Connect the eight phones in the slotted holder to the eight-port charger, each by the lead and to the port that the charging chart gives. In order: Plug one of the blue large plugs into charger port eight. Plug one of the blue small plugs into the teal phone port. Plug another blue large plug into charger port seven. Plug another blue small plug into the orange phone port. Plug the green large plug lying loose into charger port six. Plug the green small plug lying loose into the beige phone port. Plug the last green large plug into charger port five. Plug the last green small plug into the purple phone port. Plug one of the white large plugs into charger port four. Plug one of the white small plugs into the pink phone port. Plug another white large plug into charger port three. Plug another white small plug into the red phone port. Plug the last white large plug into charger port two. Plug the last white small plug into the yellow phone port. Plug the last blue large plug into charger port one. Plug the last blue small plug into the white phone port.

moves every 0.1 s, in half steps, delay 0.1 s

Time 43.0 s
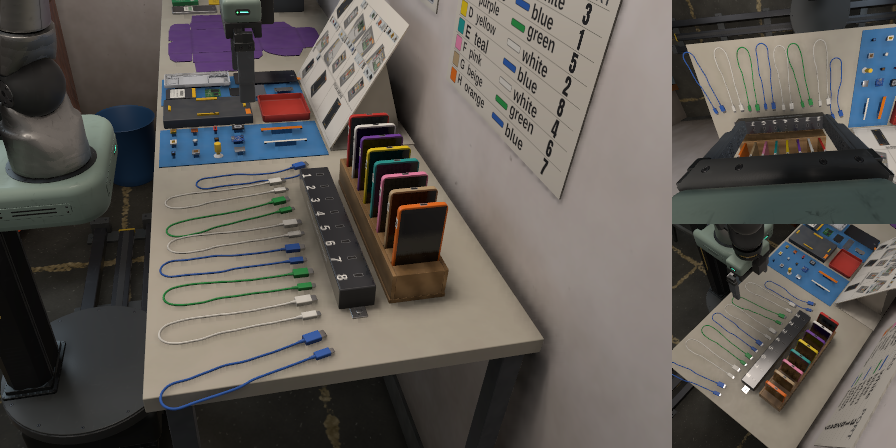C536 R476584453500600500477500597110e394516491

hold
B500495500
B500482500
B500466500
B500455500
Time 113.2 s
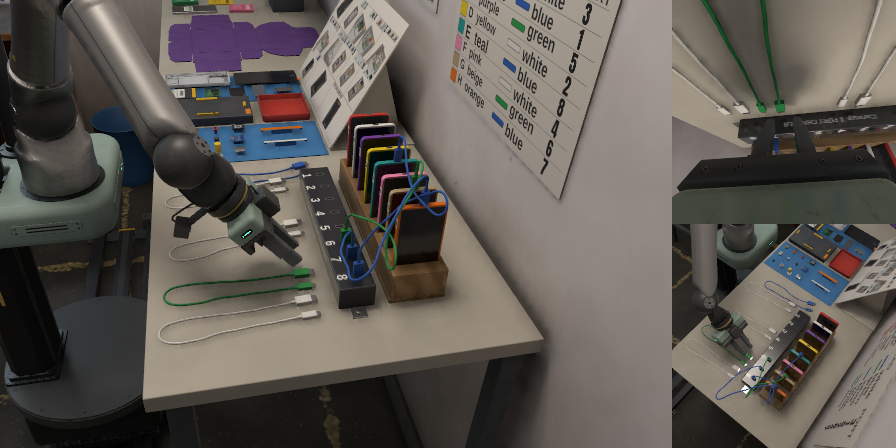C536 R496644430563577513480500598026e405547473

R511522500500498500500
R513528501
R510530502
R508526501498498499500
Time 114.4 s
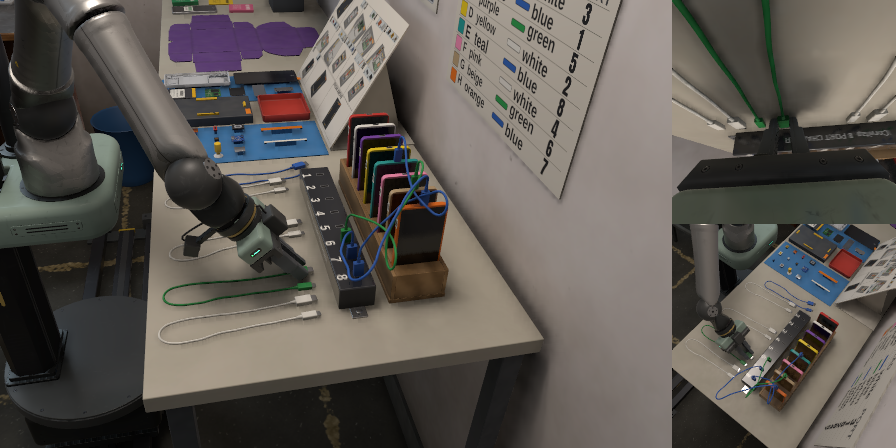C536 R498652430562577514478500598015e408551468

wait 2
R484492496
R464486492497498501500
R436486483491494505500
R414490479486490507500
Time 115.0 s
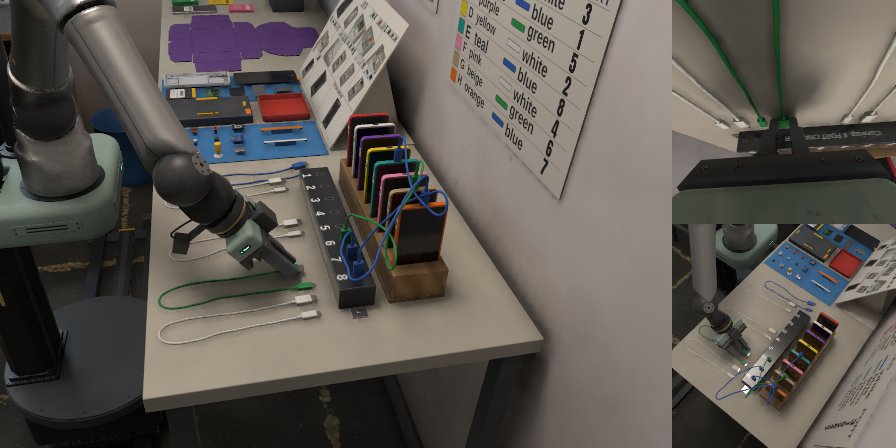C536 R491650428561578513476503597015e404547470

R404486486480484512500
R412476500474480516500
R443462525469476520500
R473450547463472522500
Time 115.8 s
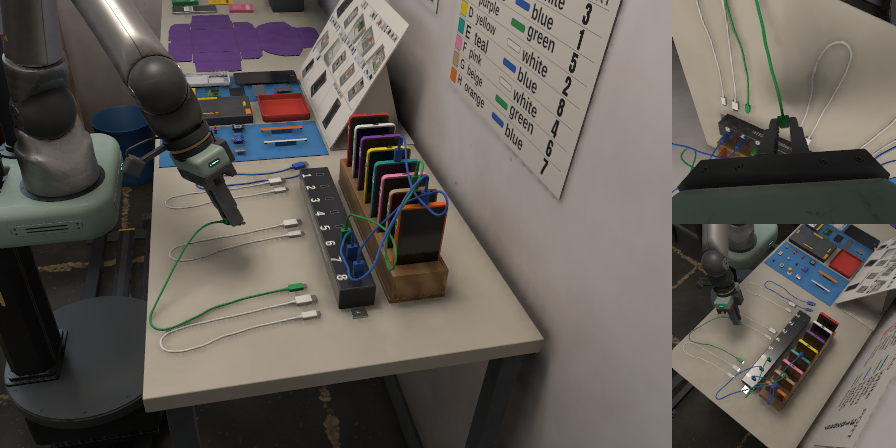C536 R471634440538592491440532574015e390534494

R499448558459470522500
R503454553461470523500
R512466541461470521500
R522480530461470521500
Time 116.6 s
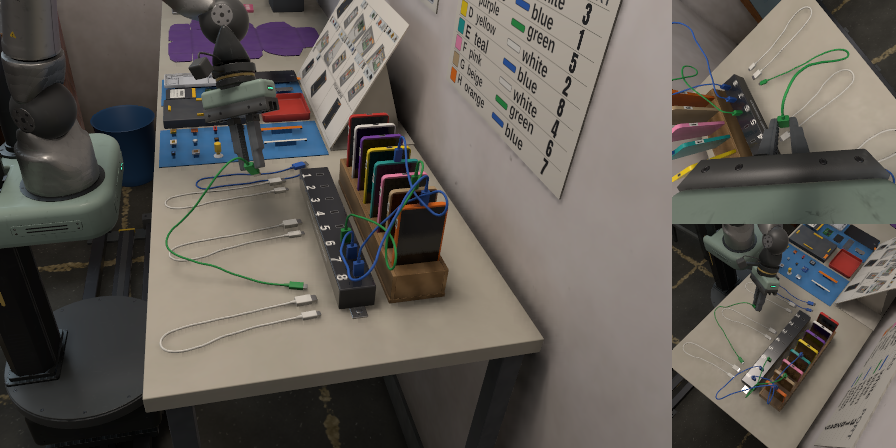C536 R478622456521583449407533516015e386532507

R557522492461470521500
R563528486460470519500
R575538474462472520500
R586542467467476517500
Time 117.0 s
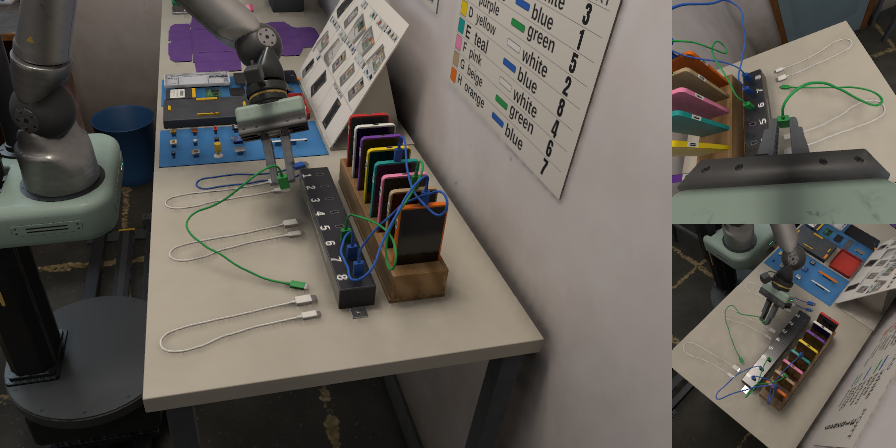C536 R492627453522569431403518486015e401536506

R586540474476482512500
R573532484484488507500
R555522496492492503500
R540512503
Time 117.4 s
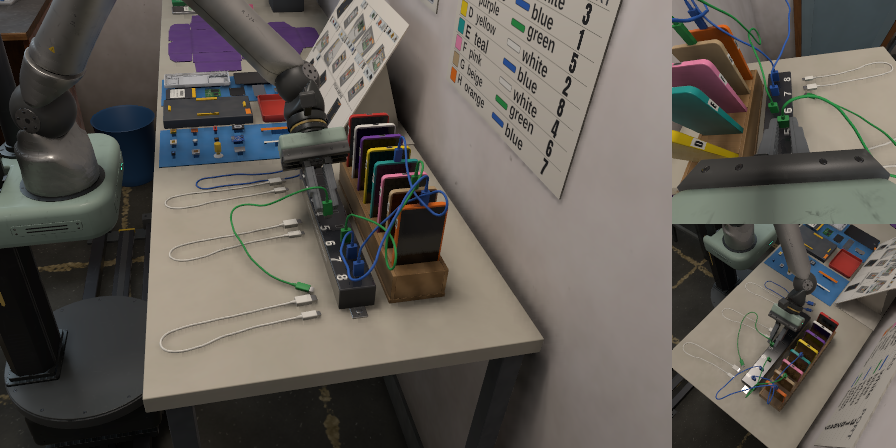C536 R509636448525560424404505473015e421546504

R520502504
R506502502
hold
hold
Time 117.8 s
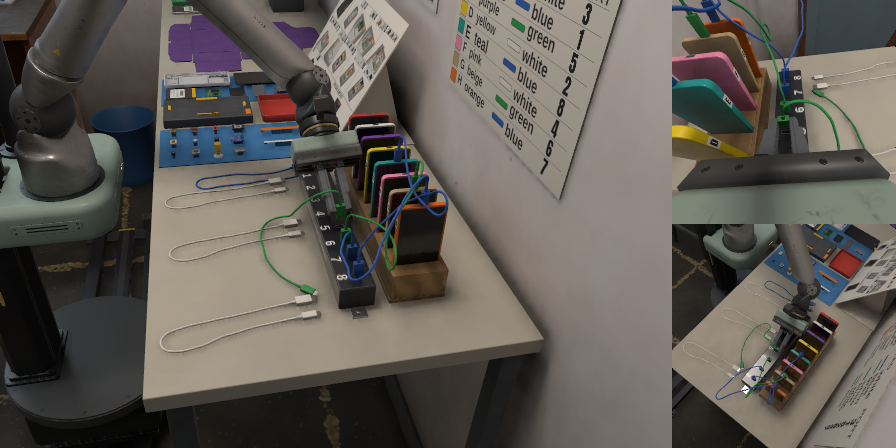C536 R513636449526559424404505472015e425549504

hold
hold
hold
hold
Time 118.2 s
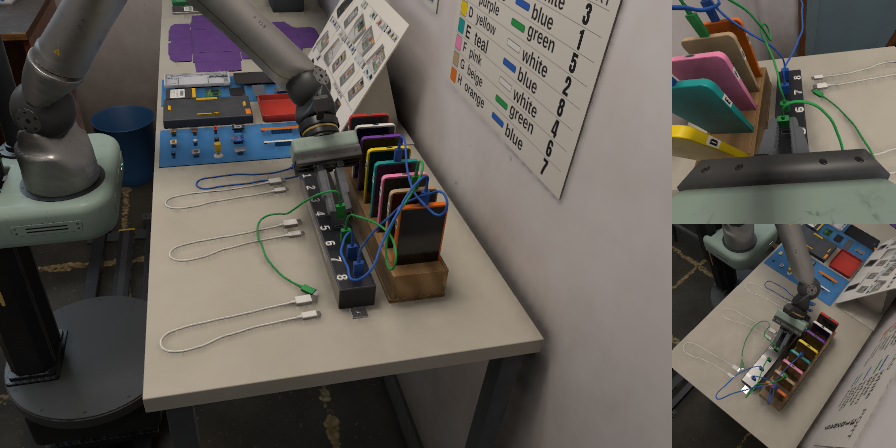C536 R513636449526559424404505472015e425549504

R499508502
R499514504503502499500
R499514504
R499512502
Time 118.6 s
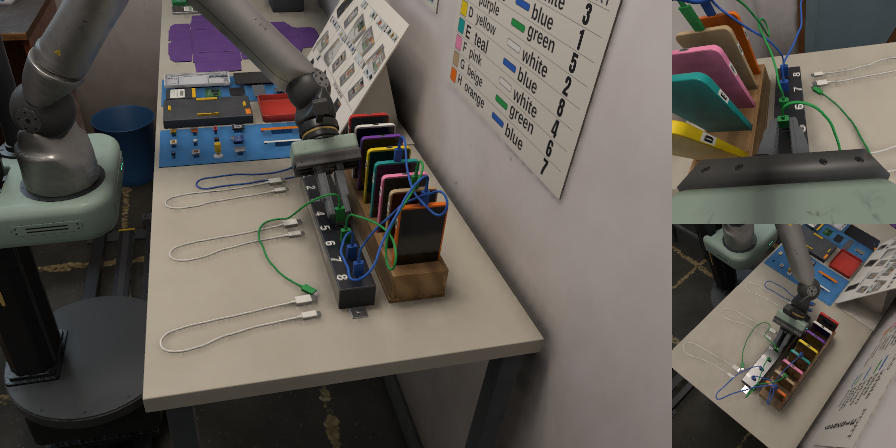C536 R513638449525560424404506473015e426549504

R500516500
R500518500
R500520500
R500526500
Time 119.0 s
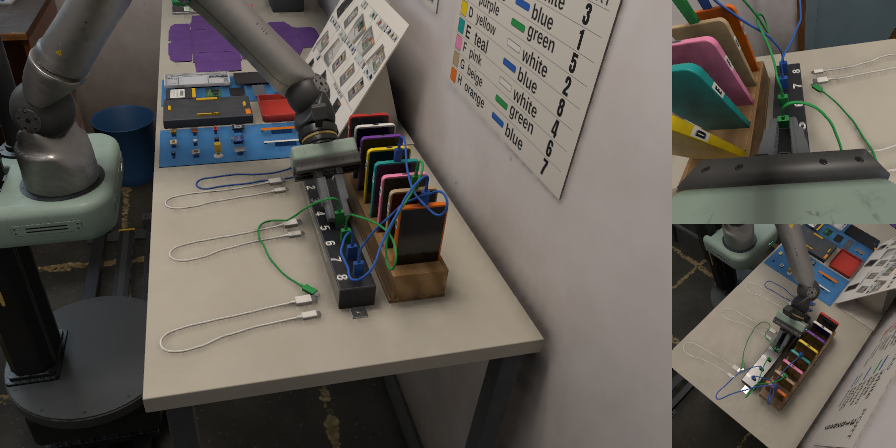C536 R512640450526559424404507473015e427550504

R500524500
hold
hold
hold
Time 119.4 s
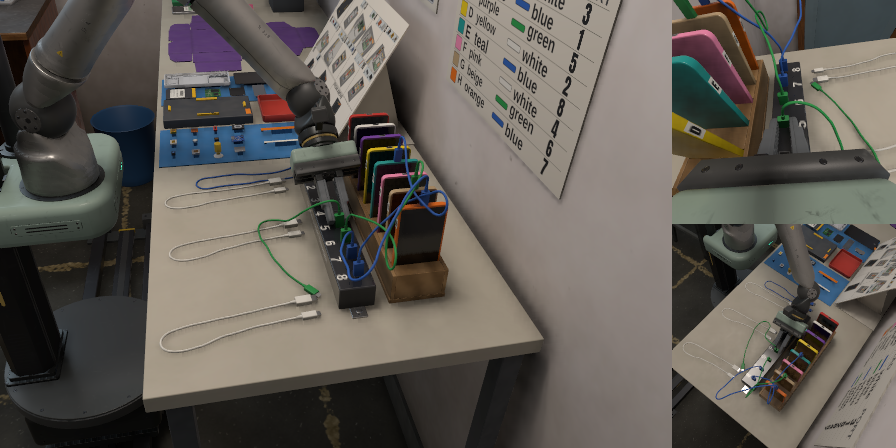C536 R513641450526559423404506473015e428551505

hold
hold
R500508500
R500500500
R500498500
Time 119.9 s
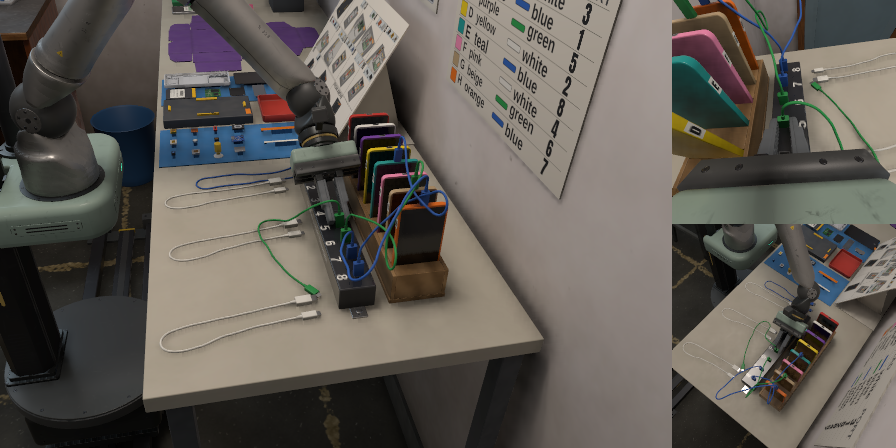C536 R513641450526559423404506473015e428550505

R500498500502500501514
R499498502500500500508
hold
hold
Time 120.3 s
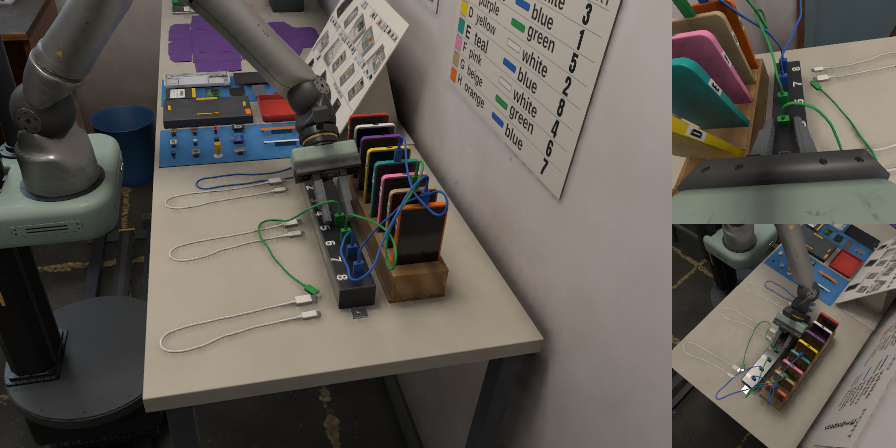C536 R513641450525560424404506473023e427550504

R499498502
R495488513
R490476531
R483460549
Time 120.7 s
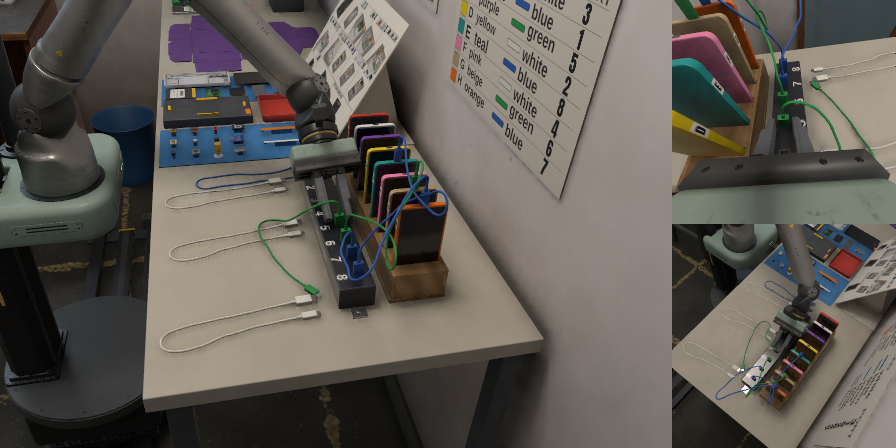C536 R512640451525560424404506473023e426549505

R478446562
R470432570501502496500
R464428565502506490504
R454444534503514475500
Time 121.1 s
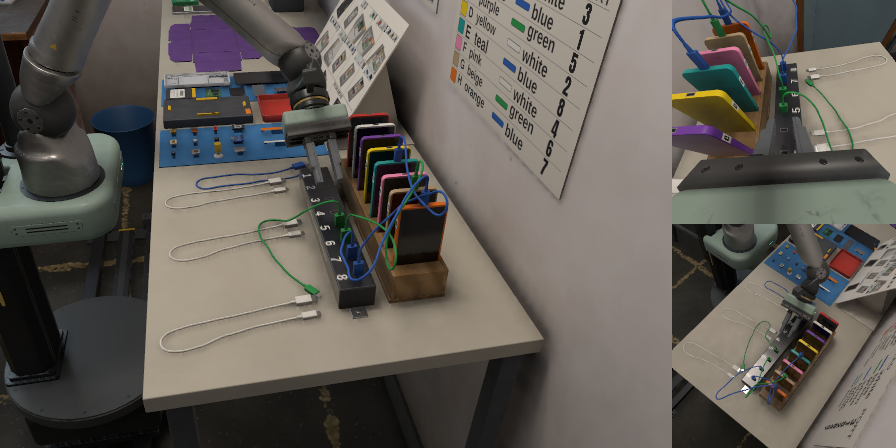C536 R507629464526560424404507473023e417543510

R448466497506522462500
R444478474507526455500
R443484469508526454500
R447488464510528452500
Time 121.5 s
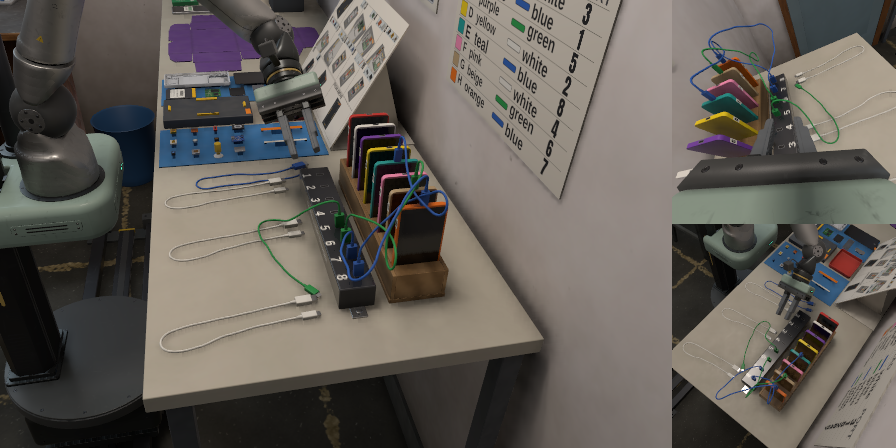C536 R496619466530556422406533487027e403536512

R450488463510528452500
R462492461511528455503
R471494459515528456500
R485498457519528456500
